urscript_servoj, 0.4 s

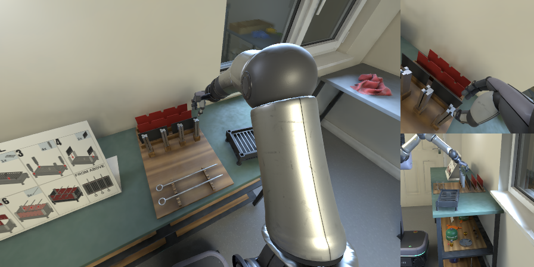R joints 138 4 -10 85 59 -29 -57, 620 -172 195, 0 26 -97, 99 10 3, 30, tips 12 18 104, 20 61 105, 6 61 105, -8 33 55. Torso joints 802. Base. Head -18 48. Camera 126 -26 623, 64 -21 -74, -31 -95 0
servoj([2.4038, 0.0659, -0.1808, 1.4786, 1.0315, -0.5140, -0.9933])
rq_move(159)
set_thumb([0.012, 0.018, 0.104])
set_index([0.020, 0.061, 0.105])
set_middle([0.006, 0.061, 0.105])
set_ring([-0.008, 0.033, 0.055])
set_torso([0.802])
set_base([0.000, 0.000, 0.0000])
set_head([-0.3154, 0.8378])

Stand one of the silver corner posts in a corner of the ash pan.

servoj([2.3390, 0.1241, -0.1166, 1.4843, 1.0592, -0.4285, -1.0836])
rq_move(158)
set_base([0.000, 0.000, -0.0001])
